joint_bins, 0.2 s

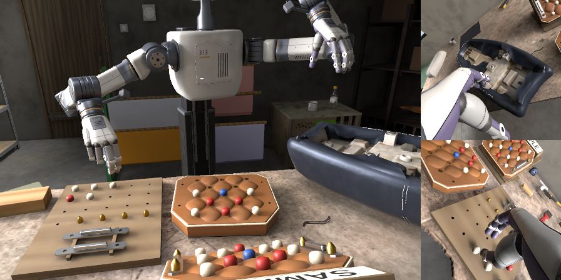R joints -6 66 18 111 69 -70 3, 479 -456 86, 1 0 -100, 99 17 1, 27, tips 15 26 124, 23 68 125, 6 68 126, -9 40 66, -21 39 59. L joints 92 45 -59 111 69 -102 56, 540 188 311, 0 0 -100, -100 0 0, 96, tips 15 12 123, 21 -106 124, 4 -106 125, -13 -107 122, -28 -104 102. Torso joints 694. Base. Camera 1253 -477 436, -86 35 -36, 38 92 -2

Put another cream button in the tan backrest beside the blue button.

126 127 131 128 128 128 127 73 128 128 128 128 128 128 128 128 128 128 128 128 128 128 128 128 128 128 128 128 128 128 255 128 128 128 128 128 128 128 128 128 128 128 128 128 128 128 128 128 128 128
